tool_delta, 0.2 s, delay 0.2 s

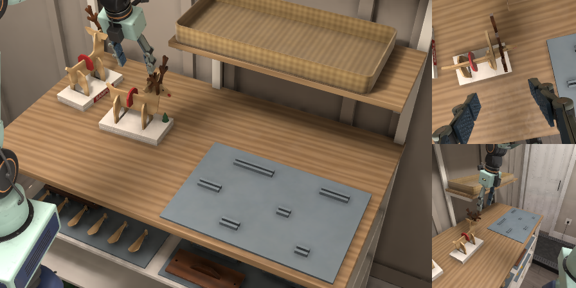R -206 943 1377, 11 96 25, 92 0 -40, 75. Base. Camera 2085, 0 67 75, 100 0 0

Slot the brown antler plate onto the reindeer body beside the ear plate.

R495499497500498500506 B500500500
